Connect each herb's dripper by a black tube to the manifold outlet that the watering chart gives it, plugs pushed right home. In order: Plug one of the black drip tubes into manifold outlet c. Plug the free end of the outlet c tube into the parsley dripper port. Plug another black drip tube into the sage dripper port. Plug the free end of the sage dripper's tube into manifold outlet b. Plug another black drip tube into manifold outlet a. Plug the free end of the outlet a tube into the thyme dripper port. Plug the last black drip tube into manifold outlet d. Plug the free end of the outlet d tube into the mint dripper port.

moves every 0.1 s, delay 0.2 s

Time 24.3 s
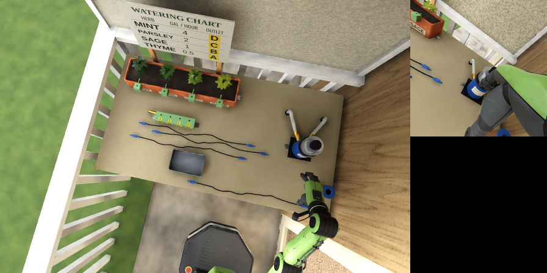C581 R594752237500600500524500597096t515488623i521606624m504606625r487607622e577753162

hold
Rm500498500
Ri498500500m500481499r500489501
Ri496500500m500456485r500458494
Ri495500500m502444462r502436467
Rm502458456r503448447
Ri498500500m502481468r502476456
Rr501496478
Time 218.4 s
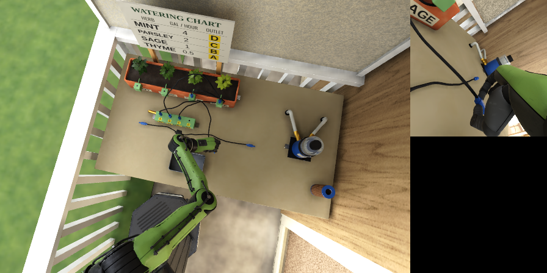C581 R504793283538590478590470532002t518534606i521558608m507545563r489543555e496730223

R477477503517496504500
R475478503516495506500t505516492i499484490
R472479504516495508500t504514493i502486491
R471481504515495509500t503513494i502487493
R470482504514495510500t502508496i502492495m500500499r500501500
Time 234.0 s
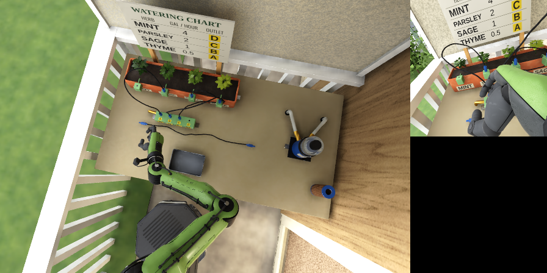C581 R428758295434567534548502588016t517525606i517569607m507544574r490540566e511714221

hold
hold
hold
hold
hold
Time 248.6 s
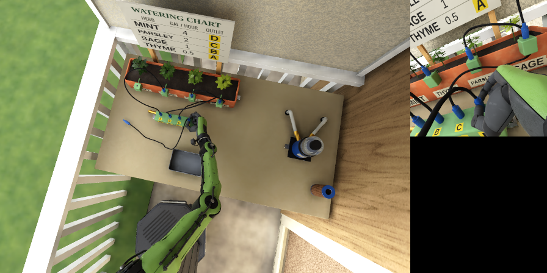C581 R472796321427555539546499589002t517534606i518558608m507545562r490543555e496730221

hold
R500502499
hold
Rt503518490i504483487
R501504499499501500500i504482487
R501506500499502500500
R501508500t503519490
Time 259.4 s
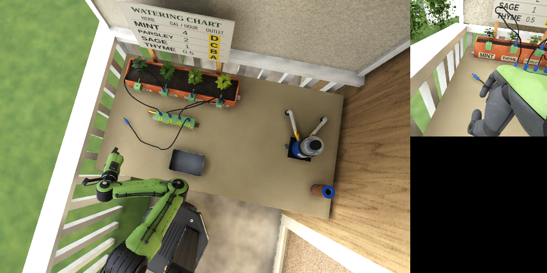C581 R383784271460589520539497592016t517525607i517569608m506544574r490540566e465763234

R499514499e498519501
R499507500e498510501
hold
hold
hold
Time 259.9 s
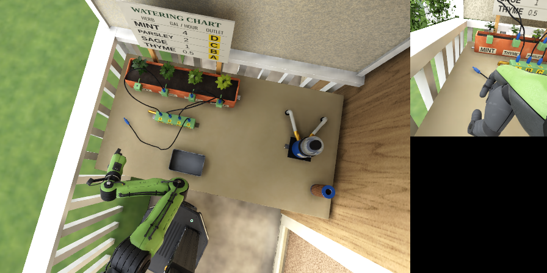C581 R383791270460589521539496592016t517525607i517569608m506544574r490540566e464770234

hold
R503500511501504499500
R507500523502508498500
R510500534503512497500
R513501542503514496500
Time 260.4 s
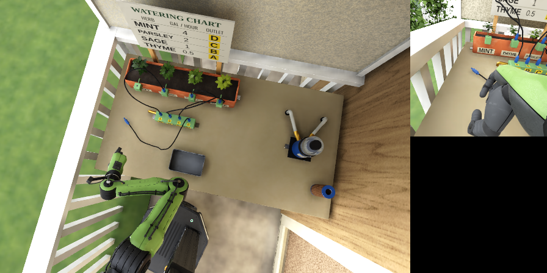C581 R385791275463590524544494589016t517525607i517569608m506544574r490540566e463769236

R514502545503515497500
R515503546503515498500
R515505545502515499500
R514508543500515500500
R511511533499514501500
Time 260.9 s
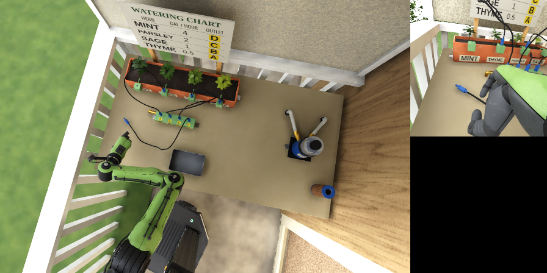C581 R392793299475590536566489574016t517525607i517569608m506544574r490540566e458765242

R508513522498511502500
R505511511498507502500
R503508505499504502500
R501504502500502501500
hold
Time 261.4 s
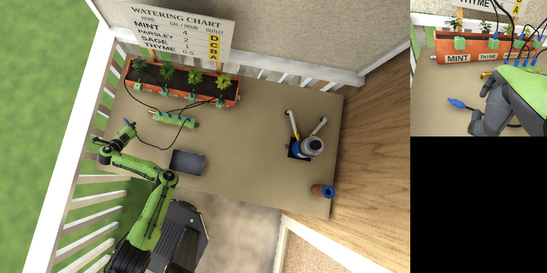C581 R395799310479590537578492562016t517525607i517569608m506544574r490540566e452766243

R500500500
hold
R500500501
R497503507499501500500
R494506515497501501500
R491512521497500502500
R491517523496500502500
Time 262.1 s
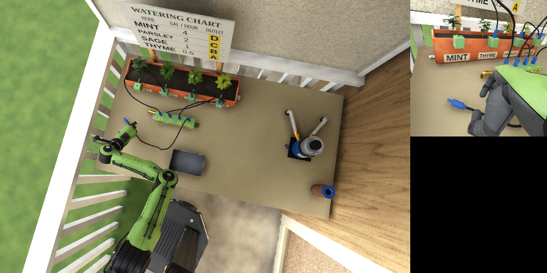C581 R395800312479591537579494561016t517525607i517569608m506544574r490540566e449767244

R494518517496500501500
R496517510496500501500
R498513504497500500500
R499509502497500499500
R500506500
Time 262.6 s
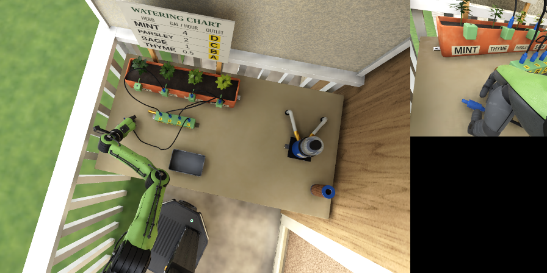C581 R391809320477593530579500561016t517525607i517569608m506544574r490540566e440768244

R501504500499500500500
hold
hold
Rt500504500i500496500
Rt500505500
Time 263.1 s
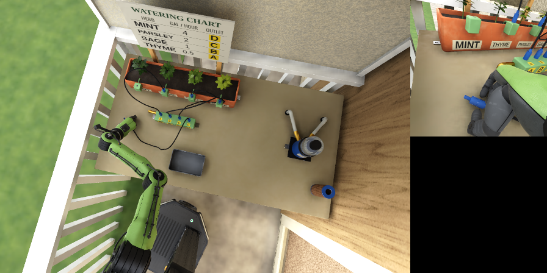C581 R391811321478593528579501561016t518525606i517569607m506544574r490540566e439768244

Ri501496500
Ri501495500
hold
Rt499502500i500496500
Ri500496500
Rt499503500i500496500
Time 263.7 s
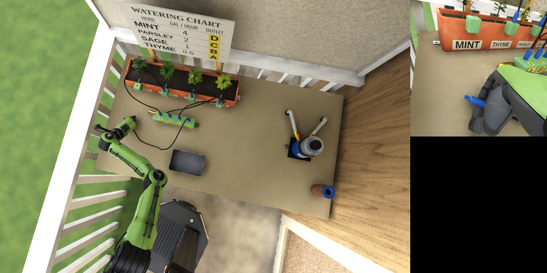C581 R391811321478593528579501561008t518530606i518562607m506544574r490540566e439768244

Rt500503500i501496500
Rt500504500i500496500
Rt500502499i500498499
Rt501508496i501492496m500500497r500500498
Rt502514492i503487491r500500497
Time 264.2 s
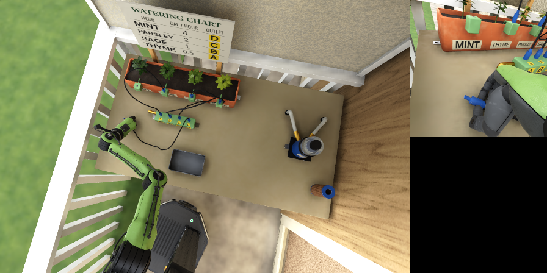C581 R391811321478593528579501561003t518533606i518558608m506544574r490540566e439768244

Rt502515492i503486491m500500497
Rt502516492i503485492m500500497r500500497
Rt501512495i502489495m500500497r500500497
Rt500507498i501493498m500500497
R500501500t501508496i502492496m500500497r500500497
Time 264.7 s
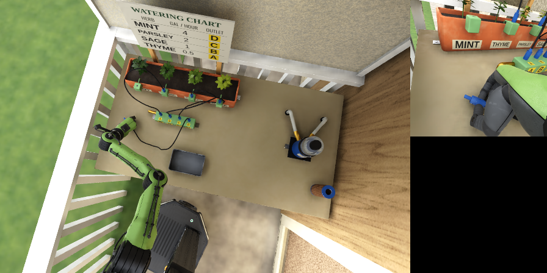C581 R391811321478594528579501561001t518535605i519557607m506544570r490540562e439768244

R500501500t501510495i502490495m500500497
Rt501513493i502488493m500500497r500501497
R500499500499498498500t502514493i502486492m500500497
R500497500498496496500t502516492i502485491
R500494500498493494500t502514493i501487492m500501498r500501499
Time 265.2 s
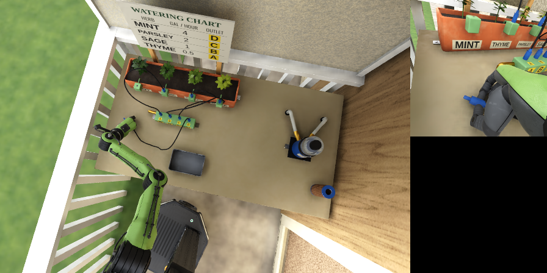C581 R391811320478594527579501561001t518535605i520557607m506544565r490541558e439768244

R500491499498491493500t501509496i501491495m500501498r500501499
R500490498498488491500t501506497i501494497
R499489497497486490500r500501499
R499490497497485489500
R499490497498484490500i501493496
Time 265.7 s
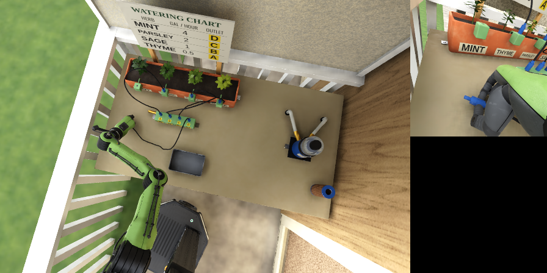C581 R392807320486597521567494574002t517534606i518557607m506545562r490542556e440767245

R499491496499484490500
R499491495499484490500
R499492495500484490500
R499492495500484490500
R499493495500485490500
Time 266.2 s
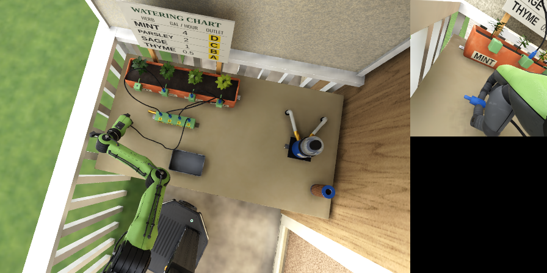C581 R392802317500599516542485590002t518534606i518557607m506545562r490543555e444766246

R498493495501485491500
R498493494501484491500
R498493494501484490500
R498493494501484490500
R497493493502484491500
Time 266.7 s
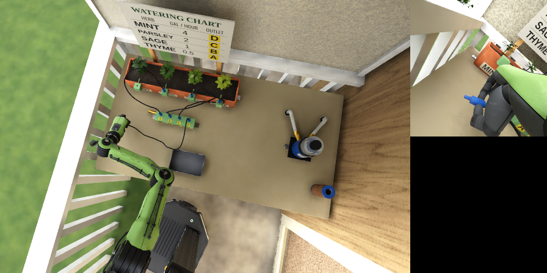C581 R392798315513597520511479597002t518534606i518557607m506545562r490543555e449765246

R497493493502484491500
R497494492503484491500
R497493492503484491500
R497493491503484491500
R496493490504484492500
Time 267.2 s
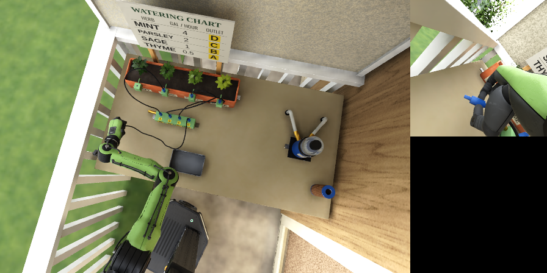C581 R391795312523593530479475594002t518534606i518557607m506545562r490543555e455763246

R496493489504484492500
R495492488504484493500
R495492488505484494500
R495493488504486496500
R496494489503489498500
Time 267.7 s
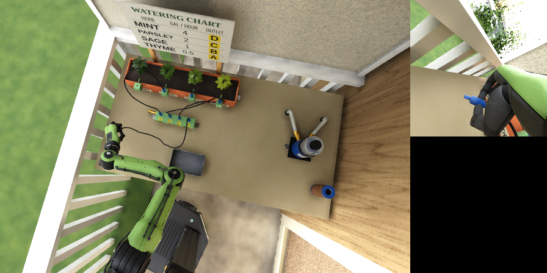C581 R389790307525586544449473582002t518534606i518557607m506545562r490543555e463758246

R498496493502494499500
R499499497
hold
hold
hold
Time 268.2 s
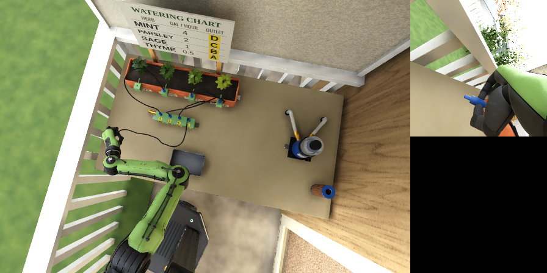C581 R388788303522583551437472573002t518534606i518557607m506545562r490543555e466754247

hold
B500500496
B500500483
B500500465
R502500500 B500500453
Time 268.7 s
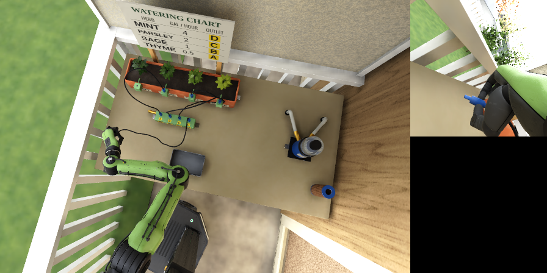C581 R389788304522583551438472573002t518534606i518557607m506545562r490543555e468755247

B500500453
B500500464
B500500483
R498500500
R498500500
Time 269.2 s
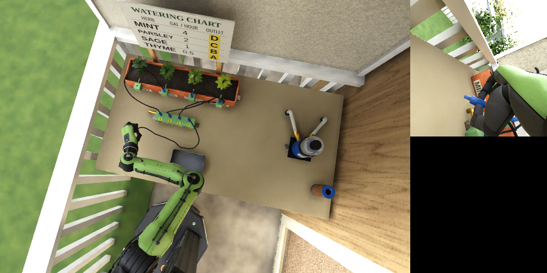C581 R414788308529583547449471581002t518534606i518557607m506545562r490543555e483754241

hold
hold
hold
hold
R497498503501498498500
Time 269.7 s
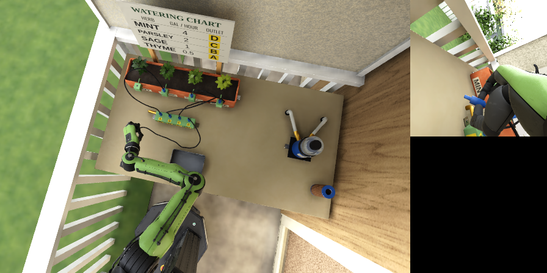C581 R413788308529583547449472581002t518534606i518557607m506545562r490543555e482755241

R495496507502495497500
R492494511503493495500
R489491515504491493500
R486489520505489491500
R486486523507487490500
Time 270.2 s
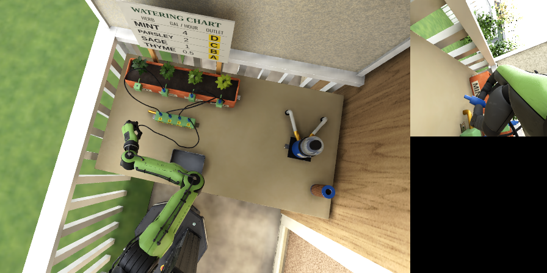C581 R411786312530580552442473576002t518534606i518557607m506545562r490543555e479756242

R487484525508487490500t501508496i502491495
R489484526509487490500t501510495i502489494
R490484526509488489500t501512494i502488493
R492484528510489489500t502513493i503487492
R494484529511489488500t502515492i503486491
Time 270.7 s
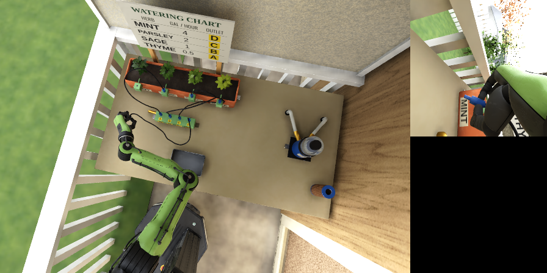C581 R404778325530566569422476557002t518534606i519557607m506545562r490543555e472758244

R497484531511490488500t502516492i500485491
R500485534511492488500
R504485537511494487500t502514493i503487492
R510486541511496486500t503515492i503485491
R515488543510498487500
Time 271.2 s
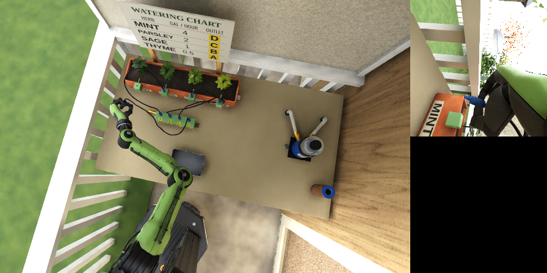C581 R402770342529545584409486539001t517535606i519557607m506545562r490543555e465758247

R517492538507500489500
R516496530504502492500
R513498521502502495500
R509499513
R505499506501501499500t501514493i503487492
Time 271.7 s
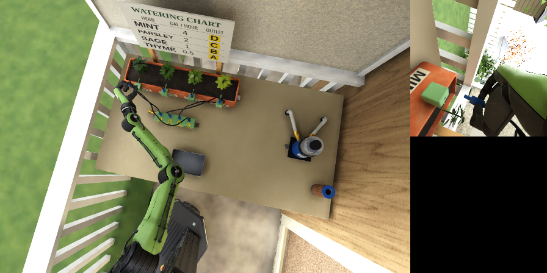C581 R409765361536527589407499537001t519534606i519557607m506545562r490543555e457756251

Rt500509496i502491495
Rt500506497i501494496
hold
Ri501493496
R500500500500500500500
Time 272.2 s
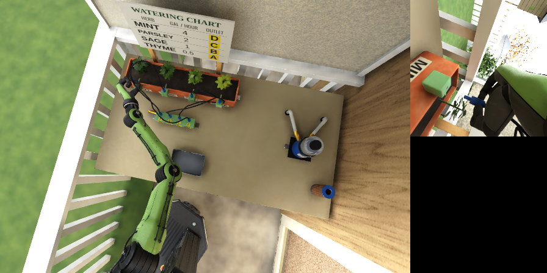C581 R411765364537526589408500538002t518534606i518557607m506545562r490543555e456755252

R499502500
R499506500499500501500
R499510501
R500513501499500501500
R500513500499499500500
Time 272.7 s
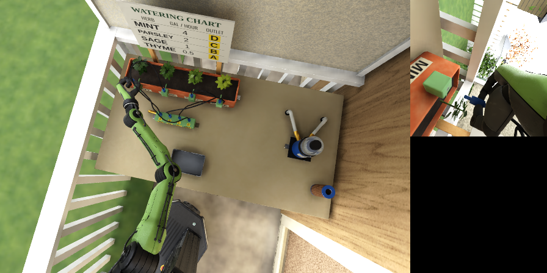C581 R411767364537527589408500538002t518534606i518557607m506545562r490543555e455756252

R500512499499499500500
R499509500
R499506500500499500500
R500504500
R500504499
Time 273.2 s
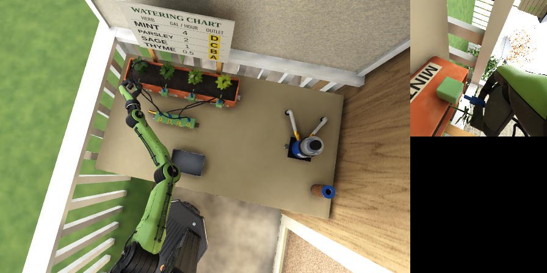C581 R411773365536528589407500537002t518534606i518557607m506545562r490543555e454757251

R500503499
R500503499
R500503500500499500500
R501504500
R501504499
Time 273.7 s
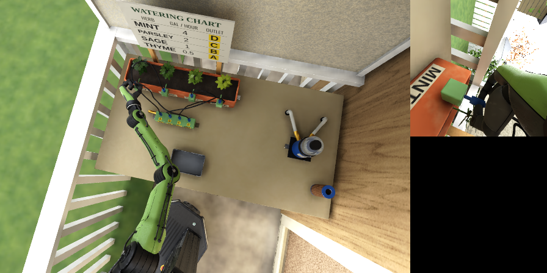C581 R411774364535528589407500536002t518534606i518557607m506545562r490543555e454757251

R501505499t501507497i502492496
R501505500t501509496i502490495
Rt501511495i502489494
Rt502512494i502487493
Rt502514493i503486492
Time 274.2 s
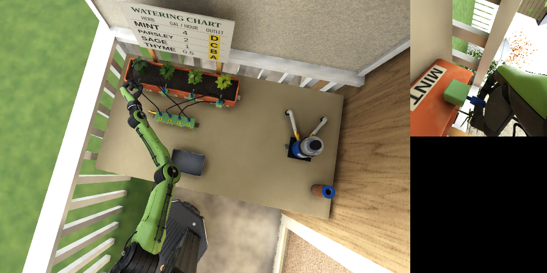C581 R411775364534528590406500535002t517534606i519557607m506545562r490543555e454758250

Rt502515492i503485491
hold
Rt503515492
hold
hold
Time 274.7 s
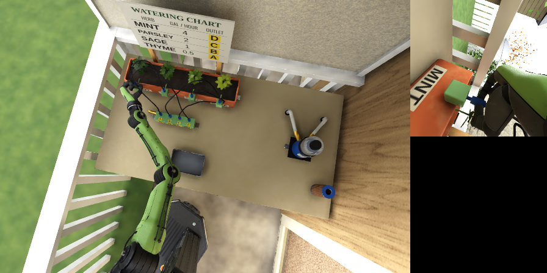C581 R411775364534528590406500535001t517535605i519557607m506545562r490543555e454758250

hold
hold
hold
hold
hold
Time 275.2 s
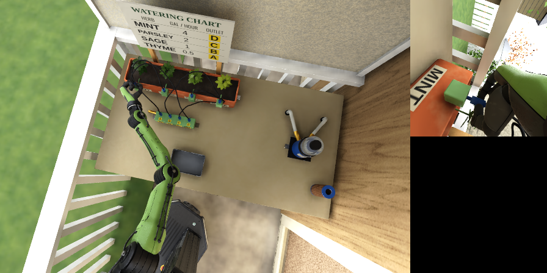C581 R411776364534528590406500535001t518535605i519557607m506545562r490543555e454758250

R502504500500499500500t502517490i503482488
R503506500t503518490
R503508499t503519489i504481487
R503510500t503518490
R503511500
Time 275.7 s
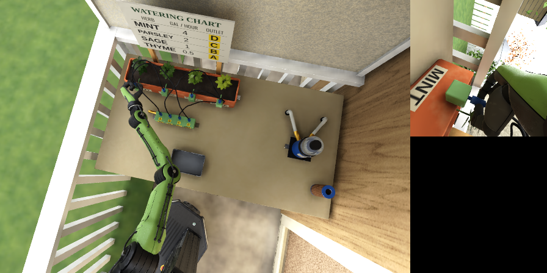C581 R411776364533528590406499534001t518536605i519557607m506545562r490543555e455758250

R503512501499500499500
R504513501499499499500
R504515501
hold
R505511501
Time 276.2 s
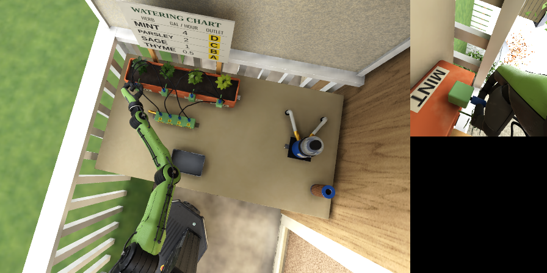C581 R411778364531527591406498533000t517536605i518558607m506545562r490543555e455758250

hold
Rt503518489i504481488
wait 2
R503507501t502509495i502489494
R501503502499501499500t501500500i500499500
R500501502499501499500t501498500i500501500
R499500502499501499500t500497500i500502499
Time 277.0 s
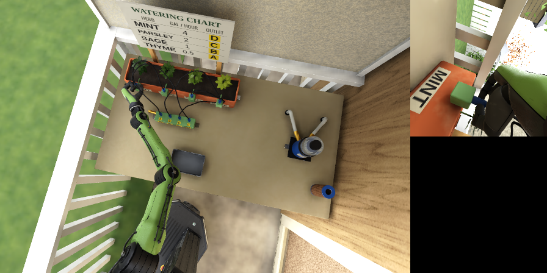C581 R411778364532528591406499534001t516536605i518559608m506545562r490543555e455758250

R498499501t500496500i500503499
Rt500492502i499508500m500499503r500499503
R498499498t501490501i499508500m500499506r500498506
R498499495t501494501m500500507r500498508
R497498491499500499500t501498500m500500506r500498506
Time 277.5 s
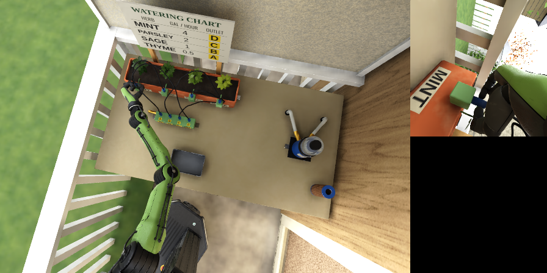C581 R410778364533528590406500535013t516527606i517567608m506544565r490542558e454758250

R496496486499500498500m500500506r500499504
R494492481498500498500r500500503
R492487475m500500503r500500502
R489483466498499499500
R486481458499498498500
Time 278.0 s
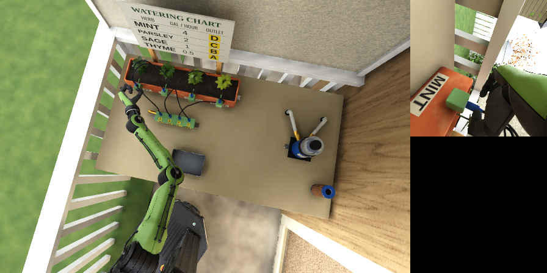C581 R408774356533530589406503534016t517525606i517569607m506544573r490540566e460759248

R485479454499498498500
R485478452499498499500
R487478451498499501500
R489479453498500502500
R493485464500499496500
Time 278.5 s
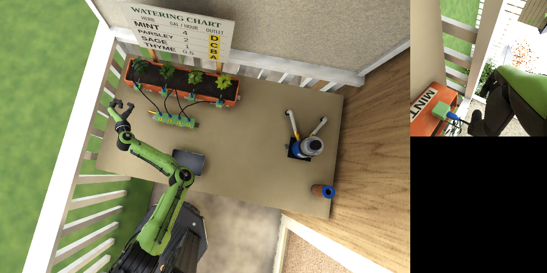C581 R401763332531531590405505531016t517525606i517569607m506544574r490540566e472756246

R497492478502497488500
R499497486503496483500
R501498487504495482500
R503499486503495482500
R505500486503496482500
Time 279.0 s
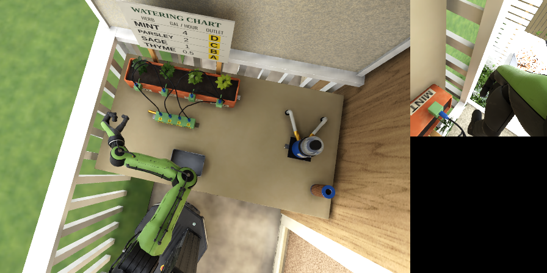C581 R399759319531521593406523526016t517525606i517569607m506544574r490540566e473756245

R505502486502496481500
R506502486502496481500
R508503486501497481500
R509503486501497481500
R509504487501497481500
